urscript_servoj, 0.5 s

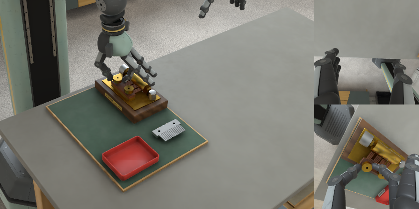R joints 101 10 -108 116 -69 -1 153, 405 19 81, 7 6 -100, 75 65 9, 23, tips 0 -22 145, 23 98 133, 0 19 147, -23 102 129. L joints -11 115 8 128 -71 17 -135, 375 417 177, 0 0 -100, 0 -100 0, 126, tips 0 76 145, 23 -74 147, 0 -74 147, -23 -74 147. Torso joints 686. Base. Camera 1219 -528 830, -57 50 -65, 59 80 8
servoj([1.7684, 0.1822, -1.8775, 2.0194, -1.2001, -0.0220, 2.6733]) # right
rq_move(208) # right
set_thumb([0.000, -0.022, 0.145]) # right
set_index([0.023, 0.098, 0.133]) # right
set_middle([0.000, 0.019, 0.147]) # right
set_ring([-0.023, 0.102, 0.129]) # right
servoj([-0.1894, 2.0077, 0.1438, 2.2385, -1.2475, 0.2941, -2.3512]) # left
rq_move(0) # left
set_thumb([0.000, 0.076, 0.145]) # left
set_index([0.023, -0.074, 0.147]) # left
set_middle([0.000, -0.074, 0.147]) # left
set_ring([-0.023, -0.074, 0.147]) # left
set_torso([0.686])
set_base([0.000, 0.000, 0.0000])

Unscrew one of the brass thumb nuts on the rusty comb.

servoj([1.8473, 0.1695, -1.9735, 1.9662, -1.0695, 0.1341, 1.4784]) # right
rq_move(247) # right
set_thumb([0.000, -0.012, 0.142]) # right
set_index([0.023, 0.095, 0.135]) # right
set_middle([0.000, 0.003, 0.141]) # right
set_ring([-0.023, 0.095, 0.135]) # right
servoj([-0.1900, 2.0077, 0.1441, 2.2390, -1.2471, 0.2931, -2.3507]) # left
set_base([0.000, 0.000, 0.0003])
